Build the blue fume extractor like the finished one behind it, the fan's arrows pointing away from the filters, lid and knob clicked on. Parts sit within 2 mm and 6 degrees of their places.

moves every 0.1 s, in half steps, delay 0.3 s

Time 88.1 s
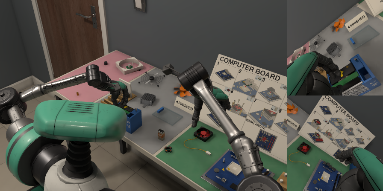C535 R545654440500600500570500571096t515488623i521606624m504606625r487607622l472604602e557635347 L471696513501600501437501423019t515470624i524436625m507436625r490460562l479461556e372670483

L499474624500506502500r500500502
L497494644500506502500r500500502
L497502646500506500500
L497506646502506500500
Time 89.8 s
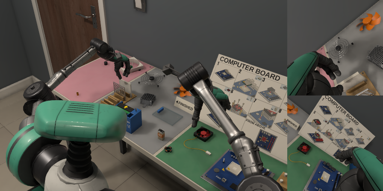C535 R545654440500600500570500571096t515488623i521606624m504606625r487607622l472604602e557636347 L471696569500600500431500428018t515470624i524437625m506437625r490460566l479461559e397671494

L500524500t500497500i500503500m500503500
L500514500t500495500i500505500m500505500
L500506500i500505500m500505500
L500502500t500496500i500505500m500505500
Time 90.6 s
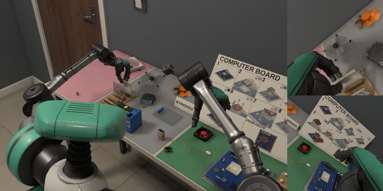C535 R545654440500600500570500571096t515488623i521606624m504606625r487607622l472604602e557636347 L472703569500600500431501428007t515465624i524443626m506443625r490460566l479461559e396673494

Lt501488496i498503497m500503497r500500498l500499498
Lt502483494i498504497m500504497r500500497l501500497
Li498506498r500500497l501500497
L500494498t501487495m499506497r500500497l501500497
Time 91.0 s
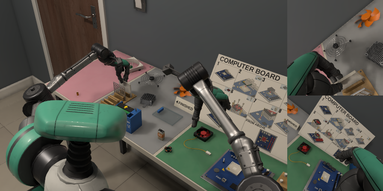C535 R545654440500600500570500571096t515488623i521606624m504606625r487607622l472604602e557636347 L472703569500600500431501428003t515465625i524447626m506447626r490460566l479461559e396673494

L500474498i499508497m499507497r500500497
L498448500t501488496r500500497l500500498
L498418500r500500497l500500498
L500396498
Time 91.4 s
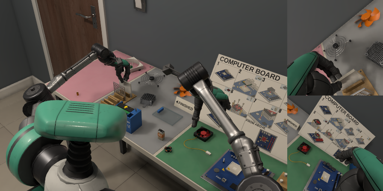C535 R545654440500600500570500571096t515488623i521606624m504606625r487607622l472604602e557636347 L472703569500600500431500428001t515462624i523445626m506445625r490460562l480461556e396673494

L500376496
L501370488500500502500t502486495i498506498m500506497r499499498l500499499
L500394452502498502500
L501428410504498504500e461480491
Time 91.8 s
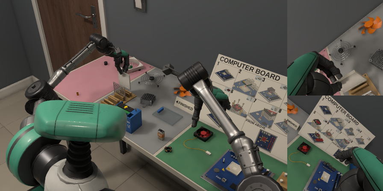C535 R545654440500600500570500571096t515488623i521606624m504606625r487607622l472604602e557636347 L472688569501600500431501428001t515463624i524447625m506446625r491460559l479461553e400668494

L497464377506496506500r500499499l500499499
L498488361506496506500
L501500356504494506500
L503506356504496506500r500498499l500499499
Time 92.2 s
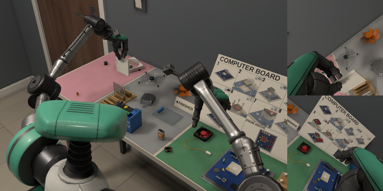C535 R545655440500600500570500571096t515488623i521606624m504606625r487607622l472604602e557636347 L472666560499600502431501427001t515462624i524446625m506446625r490460557l479460552e401661494

L502510358504496506500
L502520366504496506500
L499546398502496504500
L499570434
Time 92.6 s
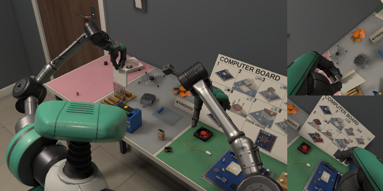C535 R545654440500600500570500571096t515488623i521606624m504606625r487607622l472604602e557636347 L471664532495600507434502425001t515462624i524446625m506446625r490458556l478459551e389663491

L500572468498500502500
L501554488
L500530498
L500510498
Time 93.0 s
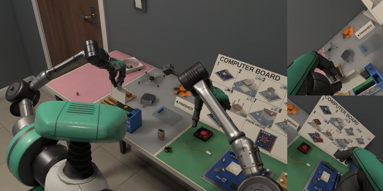C535 R545654440500600500570500571096t515488623i521606624m504606625r487607622l472604602e557636347 L470672510492599510436502423001t515462624i524446625m506446625r490457556l478458551e383665489

hold
hold
L500500500
hold
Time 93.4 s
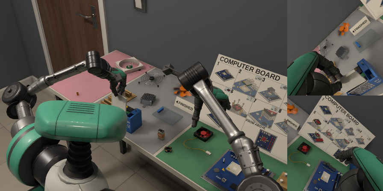C535 R545654440500600500570500571096t515488623i521606624m504606625r487607622l472604602e557636347 L470680509491599509436501423001t515462624i524446625m506446625r490457556l478458551e380667488

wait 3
L502502502504500498500
L502506502506500496500
L502508502
L500508500
L500508502
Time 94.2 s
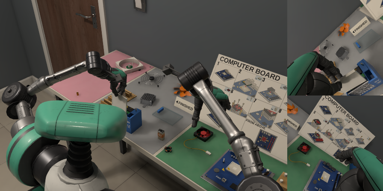C535 R545654440500600500570500571096t515488623i521606624m504606625r487607622l472604602e557636347 L471680509492599511436503423001t515462624i524446625m506446625r490457556l478458551e380667488

L502508500
L504506498
L504504496
L500502498498500496500
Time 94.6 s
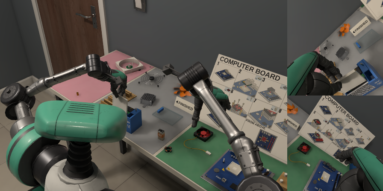C535 R545654440500600500570500571096t515488623i521606624m504606625r487607622l472604602e557636347 L471682510493599512436504424001t515462624i524446625m506446625r490457556l478458551e379667487

L494504502495500492500
L492504505493500489500
L492506505493500489500
L491506507493500491500
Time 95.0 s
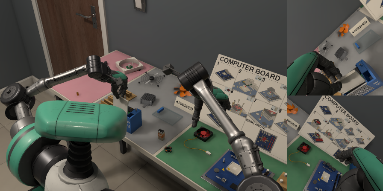C535 R545654440500600500570500571096t515488623i521606624m504606625r487607622l472604602e557636347 L471683509495599511436505424001t515462624i524446625m506446625r490457556l478458551e379668487

L492506505492500493500
L494506504496500496500
L498506502
hold
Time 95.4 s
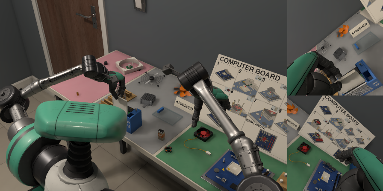C535 R545654440500600500570500571096t515488623i521606624m504606625r487607622l472604602e557636347 L470684510501600505436505423001t515462624i524446625m506446625r490457556l478458551e374668484

hold
hold
L498518498
L498538500
L498552500
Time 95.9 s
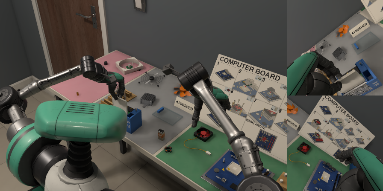C535 R545654440500600500570500571096t515488623i521606624m504606625r487607622l472604602e557636347 L469686511502600504436505423001t515462624i524446625m506446625r490457556l478458551e372668483

L498552500
L500546500
L500538500t501490497i499505498m500505498
L500524500t500497499i500502499m500502499
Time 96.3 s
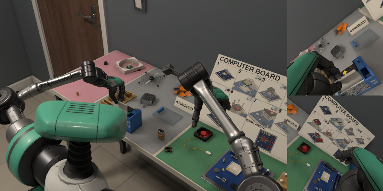C535 R545654440500600500570500571096t515488623i521606624m504606625r487607622l472604602e557636347 L469692511502600504436505423001t515462624i524446625m506446625r490457556l478458551e370669481

Lt500501500i500499500m500499500
L500502500t500501500i500498500
Lt500501500i500498500m500498500
Lt500502500i500498500m500497500
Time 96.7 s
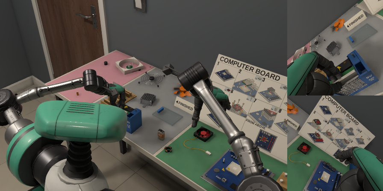C535 R545654440500600500570500571096t515488623i521606624m504606625r487607622l472604602e557636347 L469700511502600504436505423002t515463624i524446625m507446625r490457556l478458551e369669480

Lt500503500i500497500m500496500
Li500496500m500496500r500501502l500501502
L498492500t500501500r500501504l500501503
L498470502r500503505l501502506
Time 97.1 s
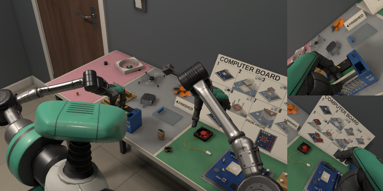C535 R545654440500600500570500571096t515488623i521606624m504606625r487607622l472604602e557636347 L469700511502600504436505423006t515465624i524443625m506443625r490457556l478458551e368670480

L497452516t500501500i500498500m500499500r500501506l501501503
L496448550498502500500m500499500
L492458588498504502500r500499503l500500502
L487476617498506502500r500500502e527498520
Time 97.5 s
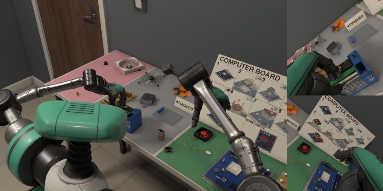C535 R545654440500600500570500571096t515488623i521606624m504606625r487607622l472604602e557636347 L469698511502600504436505423012t515467624i524440625m506439625r490459560l478460554e369669480

L484492633498506502500r500500502e532496522
L484498639498506502500l500500502
L484502635498504502500
L487508619498504502500
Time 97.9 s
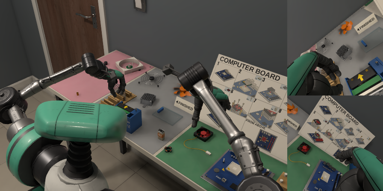C535 R545654440500600500570500571096t515488623i521606624m504606625r487607622l472604602e557636347 L468690527501600503434503425014t515468624i524438625m506438625r490459564l478460557e373669484

L489518593
L494530556502502500500r500501500l501501501
L496534526
L498522506
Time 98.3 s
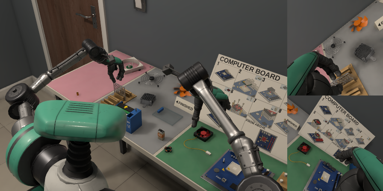C535 R545654440500600500570500571096t515488623i521606624m504606625r487607622l472604602e557636347 L465690554500600499431500427014t515468624i524438625m506438625r490459566l478460559e384669489

hold
hold
hold
hold
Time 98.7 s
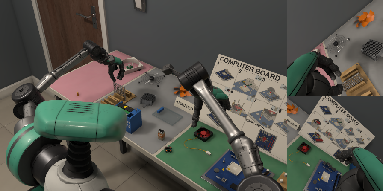C535 R545654440500600500570500571096t515488623i521606624m504606625r487607622l472604602e557636347 L464696562500600500431500428014t515468624i524438625m506438625r490460566l479461560e387671491

L502514500
L502528500
L500532500
L500526502t500498500i500503500m500503500
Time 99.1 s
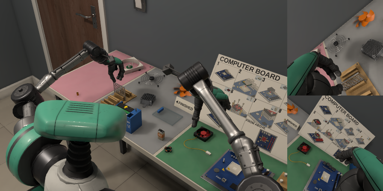C535 R545654440500600500570500571096t515488623i521606624m504606625r487607622l472604602e557636347 L464696561500600500431500428014t515468624i524438625m506438625r490460566l479461560e386671490

L500516500t500496500i500505500m500505500
L500508500t500496500i499505500m500505500
Lt500496500i499506500m500505500
Lt500496500i500506500m500505500
